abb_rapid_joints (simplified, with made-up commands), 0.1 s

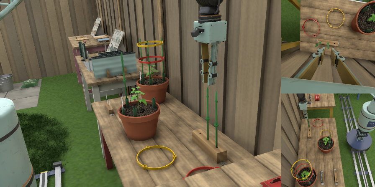R joints 89 50 82 0 48 1, 42 -906 362, 0 0 -100, 100 -1 0, 27. Torso joints 149. Base. Camera -845 -318 699, 90 -28 -35, -32 -94 -8
MoveAbsJ [89.3,49.9,82.0,0.3,48.0,0.9], v10, fine, tool0;
g_MoveTo 26.9;
Set_torso [149.2];
Set_base [0.0,0.0,0.0];

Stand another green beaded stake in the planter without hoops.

MoveAbsJ [89.2,51.0,82.6,0.3,46.4,1.0], v150, fine, tool0;
